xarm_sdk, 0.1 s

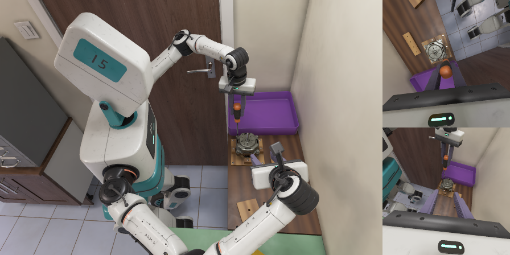R 505 -183 323, -1 77 -64, 100 0 0, 50. L 484 107 236, 0 1 -100, -92 39 0, 30. Base. Camera 347 -581 970, -6 66 -75, 99 -8 -15
right.set_servo_cartesian([505.1, -182.9, 323.5, -179.7, -50.6, 90.0])
right.set_gripper_position(331)
left.set_servo_cartesian([484.0, 106.5, 236.0, 179.9, 0.4, -113.0])
left.set_gripper_position(202)
base.move(0.0, 0.0, 0.0)

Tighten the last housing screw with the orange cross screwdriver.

right.set_servo_cartesian([505.1, -183.3, 323.2, -179.5, -50.6, 89.9])
left.set_servo_cartesian([483.1, 106.2, 237.0, 179.9, 0.4, -85.5])
left.set_gripper_position(1)
base.move(-0.2, 0.0, 0.0)
